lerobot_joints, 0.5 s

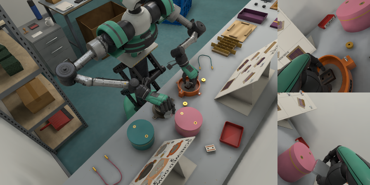R joints 68 93 -83 134 -2 -32 71, 492 -282 991, 59 -8 -80, 76 38 53, 19, tips 15 23 124, 15 70 125, 6 45 63, -10 43 56, -22 42 51. L joints 54 29 -72 121 20 -96 76, 421 9 886, 0 -1 -100, -100 0 0, 24, tips 16 -20 125, 15 -74 126, 6 -44 74, -10 -40 66, -21 -39 60. Torso joints 272. Base. Camera 798 -669 1778, -51 38 -77, 72 68 -13
{"right_j1.pos": 68.3, "right_j2.pos": 93.0, "right_j3.pos": -82.8, "right_j4.pos": 134.3, "right_j5.pos": -1.8, "right_j6.pos": -31.9, "right_j7.pos": 70.9, "right_grip.pos": 20, "right_thumb_x.pos": 15.0, "right_thumb_y.pos": 23.1, "right_thumb_z.pos": 124.2, "right_index_x.pos": 14.9, "right_index_y.pos": 70.3, "right_index_z.pos": 125.1, "right_middle_x.pos": 6.3, "right_middle_y.pos": 44.6, "right_middle_z.pos": 63.1, "right_ring_x.pos": -10.3, "right_ring_y.pos": 43.0, "right_ring_z.pos": 55.7, "right_little_x.pos": -21.9, "right_little_y.pos": 41.7, "right_little_z.pos": 50.9, "left_j1.pos": 54.0, "left_j2.pos": 29.4, "left_j3.pos": -71.7, "left_j4.pos": 120.8, "left_j5.pos": 20.2, "left_j6.pos": -95.5, "left_j7.pos": 75.6, "left_grip.pos": 25, "left_thumb_x.pos": 15.5, "left_thumb_y.pos": -19.6, "left_thumb_z.pos": 124.5, "left_index_x.pos": 15.3, "left_index_y.pos": -73.9, "left_index_z.pos": 125.6, "left_middle_x.pos": 6.5, "left_middle_y.pos": -43.9, "left_middle_z.pos": 73.9, "left_ring_x.pos": -9.6, "left_ring_y.pos": -40.1, "left_ring_z.pos": 65.7, "left_little_x.pos": -21.4, "left_little_y.pos": -39.2, "left_little_z.pos": 59.7, "t1.pos": 271.7, "forward.pos": 0.0, "left.pos": 0.0, "turn_left.pos": 0.0}

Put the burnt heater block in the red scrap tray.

{"right_j1.pos": 68.3, "right_j2.pos": 93.0, "right_j3.pos": -82.7, "right_j4.pos": 134.4, "right_j5.pos": -1.7, "right_j6.pos": -31.9, "right_j7.pos": 70.8, "right_grip.pos": 4, "right_thumb_x.pos": 17.2, "right_thumb_y.pos": 43.3, "right_thumb_z.pos": 119.2, "right_index_x.pos": 17.6, "right_index_y.pos": 50.8, "right_index_z.pos": 120.0, "right_middle_x.pos": 6.3, "right_middle_y.pos": 44.6, "right_middle_z.pos": 63.7, "right_ring_x.pos": -10.5, "right_ring_y.pos": 43.3, "right_ring_z.pos": 55.4, "right_little_x.pos": -21.5, "right_little_y.pos": 41.7, "right_little_z.pos": 51.1, "left_j1.pos": 53.8, "left_j2.pos": 29.5, "left_j3.pos": -72.0, "left_j4.pos": 120.6, "left_j5.pos": 19.9, "left_j6.pos": -95.0, "left_j7.pos": 75.8, "left_grip.pos": 11, "left_thumb_x.pos": 14.6, "left_thumb_y.pos": -28.9, "left_thumb_z.pos": 124.6, "left_index_x.pos": 15.4, "left_index_y.pos": -62.5, "left_index_z.pos": 125.7, "left_middle_x.pos": 6.4, "left_middle_y.pos": -44.0, "left_middle_z.pos": 73.6, "left_ring_x.pos": -9.6, "left_ring_y.pos": -40.2, "left_ring_z.pos": 65.8, "left_little_x.pos": -21.3, "left_little_y.pos": -39.2, "left_little_z.pos": 59.0, "t1.pos": 271.6, "forward.pos": 0.0, "left.pos": 0.0, "turn_left.pos": 0.0}
